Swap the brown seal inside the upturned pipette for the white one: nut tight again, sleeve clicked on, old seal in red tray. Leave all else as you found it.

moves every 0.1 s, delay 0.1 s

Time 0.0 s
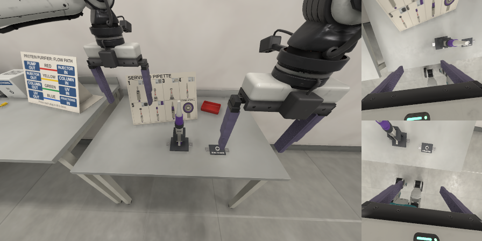C543 R542564294500600500600500494128e612510270 L455561339500600500600500495128e402505287 E503543

hold
B502500505
B506500517
B511500532
L498501501 B515501546
R499500501 B519501558
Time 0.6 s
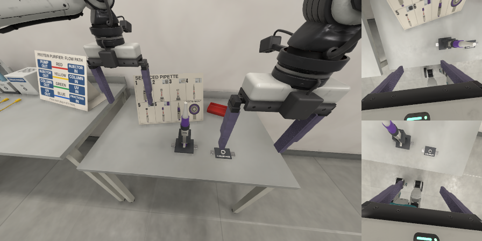C543 R542564294500600500600500494128e613510267 L455561339500600501600500495128e403505288 E503543

B521501565
R499500501 L499500500 B522501567
B522502565
B520501559
B516501550
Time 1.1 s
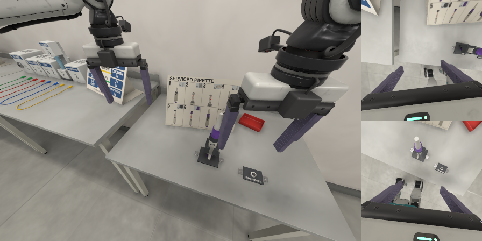C543 R542564294500600500600500494128e613510266 L455561339500600500600500495128e403505288 E503543

R501500499 B512500537
L501499499 B507500521
R501500499 L502500500
hold
hold
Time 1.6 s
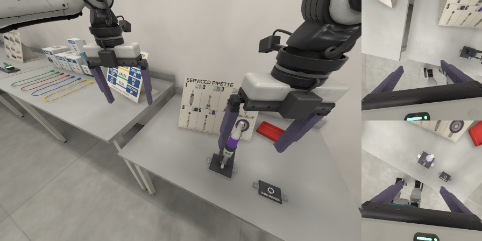C543 R542564294500600500600500494128e612510270 L455561339501600500600499495128e402505287 E503543

R500500500 L500500500
hold
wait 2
E487499
E460498
E426497
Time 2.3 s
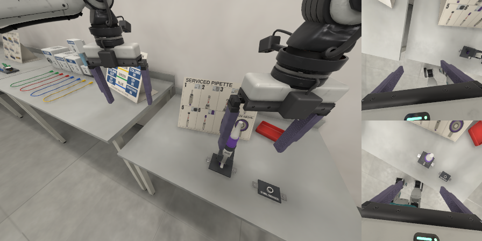C543 R541564294500600500600500496128e612510271 L454561339500600500600500496128e401505286 E503543

E396496
E378496
E377496
E393496
E423497
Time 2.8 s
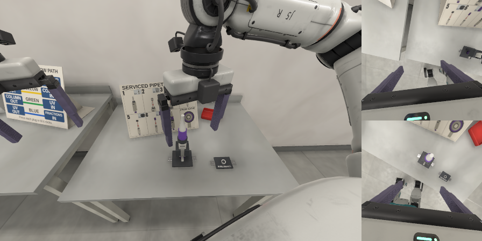C542 R502564306500600500588500547128e575510322 L405561300500600501588500547128e386505228 E472542

hold
hold
hold
hold
hold
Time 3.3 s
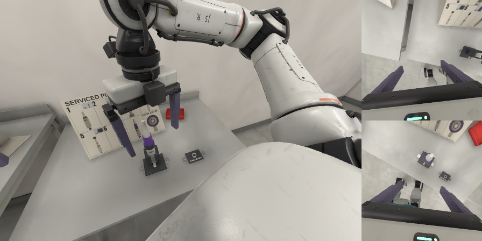C541 R482565304500600500573500568128e547510339 L389562273500600501573500569128e390505198 E457541

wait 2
R495499507500506500490 L510505506503504501496
R490497515500513500478 L520510513507508502489
R488497519500517500500 L528514519510510502500
R487497520500518500465 L534516522512512502482
R486497521500518500500 L537516523513514503500
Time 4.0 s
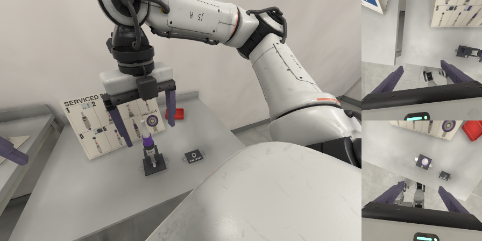C541 R478564310500600500583500556107e546510339 L397566278498600510579496561124e389507197 E457541

R486497520501518500488 L537516523513514503493e498505501
R487499519501517500500 L537516524513514503500e499504504
R488501517500517500489 L537516523513514502493e500505508
R490504515500518501500 L537516523513514502500
R492507512501518501497 L537516523513513503493
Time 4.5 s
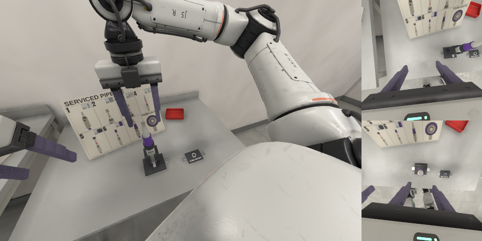C541 R471563320501600499597499524070e542510338 L417575291498594534593489536096e388510199 E457541

R494510510501518500500e498498499 L538515523513513503500
R495512508500517500497 L538515523513514502494
R496514505500517500500 L538515523513514502500
R497517503500518500500 L538515523513513503493
R498519502500518501500 L538515522513513503500
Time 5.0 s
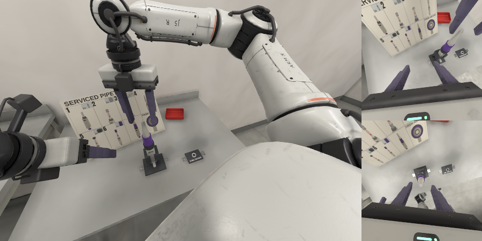C541 R467569325501600500599499490064e540510338 L438583303505583555599489508083e389515208 E457541

R500520501500518501495 L538515522513514503493
R500521500500518500500 L536515523513514503500
R500522500500517500497 L534515522513513503497
R500522500500517500500 L528514521510510502500
R500521500500517500500 L520514520507506501500e508520518
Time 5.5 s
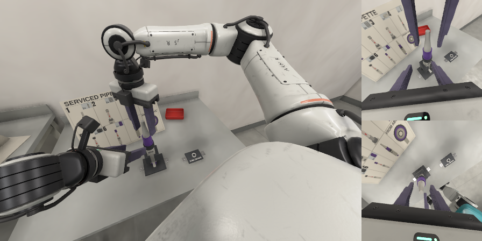C541 R467580326500600500590500457056e541514340 L459592315517569571598497480066e392527222 E457541

R500519500500516500500 L513516519504503501500
R500516500500513500500 L509517519
R500509500500507500500 L505516517500500500500
R500503500500502500497 L503513515
R500500500500500501497 L502507508
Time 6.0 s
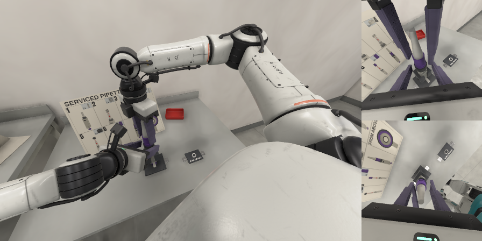C541 R467589326501600500576499435056e540517341 L467600326520564574596500474066e397536231 E457541

R500500500500500501497
hold
hold
hold
L500500501
hold
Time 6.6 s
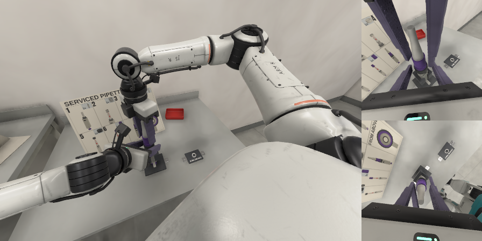C541 R467590326500600500576500435053e541517341 L467602328520564574596500474066e398537232 E457541

L500500500
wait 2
R499501500
R499501501500500500460 L500500500500500500460
R499501501500500499460 L500500500500500500460
R500500500500500500460 L500500500500500500460
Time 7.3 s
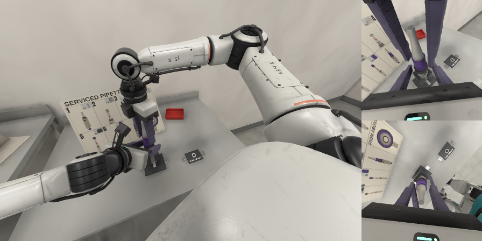C541 R467590326500600500576500435053e540517341 L467602328520564574596500474066e398537233 E457541

R500500500500500500460
R500500500500500500490
R500500500500500500490 L500500500500500500460
R499500500500500500490 L501500500500500500490
L501500500500500500490
L501500500500500500490
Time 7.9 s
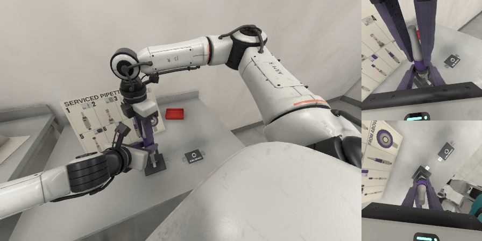C541 R467590326501600500576499435032e540517341 L467602328520564574597500474044e398537233 E457541

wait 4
R500497500 L501502500
R500495500 L501504500
R500493500 L501506500
R500495500500500500500 L501507500
L501508500
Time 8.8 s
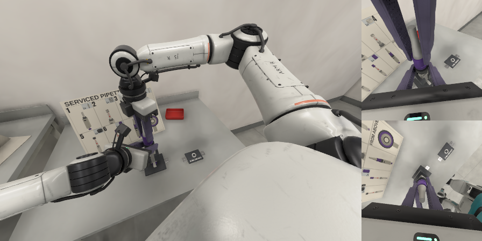C541 R466588326500600500576500435032e540517341 L467602329520564574597500474044e398538233 E457541

hold
hold
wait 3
R501501502
hold
hold
